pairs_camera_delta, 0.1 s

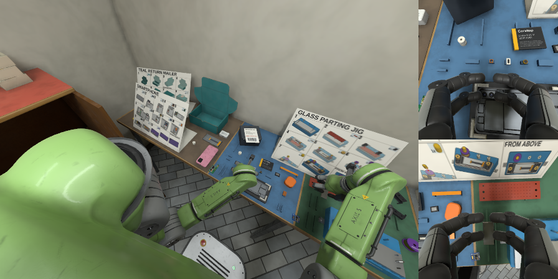R 496 212 593, 21 41 89, 83 40 -38, 8, tips 18 -14 129, 18 10 128, -18 15 131, -18 -15 131. L 188 165 742, 25 12 96, 85 45 -28, 11, tips 18 14 129, 18 -13 128, -18 -18 131, -18 18 131. Base. Camera 700, 0 -65 -76

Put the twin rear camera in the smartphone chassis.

R: position x=+0 y=+0 z=+0 grip=-1 thumb thumb_x=+0 thumb_y=+0 thumb_z=+1 index index_x=+0 index_y=+0 index_z=+1 middle middle_x=+0 middle_y=-5 middle_z=-3 ring ring_x=+0 ring_y=+5 ring_z=-3 | L: position x=+0 y=+1 z=+0 grip=-1 thumb thumb_x=+0 thumb_y=+0 thumb_z=+0 index index_x=+0 index_y=+0 index_z=+0 middle middle_x=+0 middle_y=+5 middle_z=-3 ring ring_x=+0 ring_y=-5 ring_z=-3 | base forward=+0 left=+0 turn_left=+0.0
